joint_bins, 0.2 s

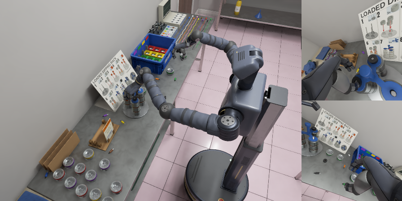R joints 63 68 -39 115 68 -88 45, 519 -331 312, 1 9 -100, 100 -10 0, 42, tips 15 18 125, 24 75 126, 6 75 125, -10 40 66, -22 39 60. L joints 79 -1 -66 48 28 -97 84, 710 58 199, 0 0 -100, -71 -71 0, 42, tips 15 -19 125, 24 -76 126, 7 -76 126, -10 -40 66, -21 -40 59. Torso joints 726. Base. Camera 116 939 1305, 31 -60 -74, -91 -42 -4

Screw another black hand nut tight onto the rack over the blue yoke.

128 128 128 128 128 128 128 112 128 128 128 128 128 128 128 128 128 128 128 128 128 128 128 135 118 115 111 139 118 153 113 127 128 128 128 128 128 128 128 128 128 128 128 128 128 128 128 128 128 128
